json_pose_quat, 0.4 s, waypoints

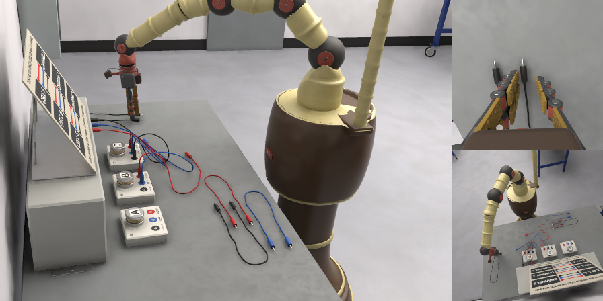R 653 -366 862, -9 2 -100, 24 97 0, 30. Base. Camera 927 1516 1736, -30 -83 -48, -95 30 8
{"arm": {"position": [0.653, -0.366, 0.862], "rotation": [0.044, -0.123, -0.991, -0.003], "gripper": 0.030}, "base": [0.000, 0.000, 0.000]}

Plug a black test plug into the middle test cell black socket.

{"arm": {"position": [0.655, -0.373, 0.858], "rotation": [0.045, -0.104, -0.994, -0.003]}}
